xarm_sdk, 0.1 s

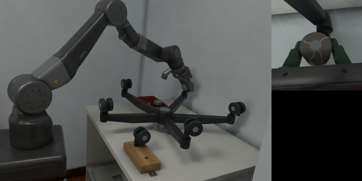R 820 176 136, 59 5 -80, -8 100 0, 53. Base. Camera 129 -817 451, 35 89 -29, 94 -35 7
arm.set_servo_cartesian([820.2, 175.8, 135.5, 179.9, 36.5, -175.4])
arm.set_gripper_position(406)
base.move(0.0, 0.0, 0.0)

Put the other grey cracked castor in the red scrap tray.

arm.set_servo_cartesian([819.8, 175.4, 135.4, 180.5, 36.7, -175.5])
arm.set_gripper_position(314)
